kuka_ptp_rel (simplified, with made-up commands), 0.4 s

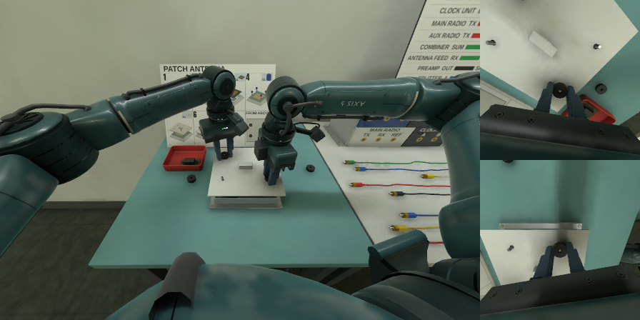R joints 104 52 -96 124 -80 89 -15, 365 -180 876, 0 0 -100, -100 5 0, 25. L joints 93 -4 -85 63 91 -95 -104, 489 -83 875, 0 0 -100, -15 99 0, 26. Torso joints 260. Base. Head -16 42. Camera 110 -23 1195, 71 -21 -67, -28 -96 0

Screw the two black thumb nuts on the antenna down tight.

R: PTP_REL {A1 -0.03, A2 0.14, A3 0.05, A4 0.07, A5 -0.04, A6 -0.12, A7 -0.19}
R: GRIP(44.3)
L: PTP_REL {A1 -0.07, A2 -0.01, A3 0.12, A4 0.01, A5 -0.13, A6 -0.08, A7 4.19}
L: GRIP(37.8)
